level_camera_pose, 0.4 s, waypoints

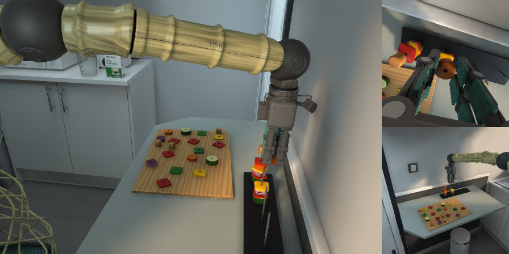R 204 372 633, -1 100 1, -16 1 -99, 27. Camera 525, 0 43 90, 100 -1 0
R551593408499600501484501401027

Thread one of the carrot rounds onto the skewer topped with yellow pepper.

R551593407500600501484501401026
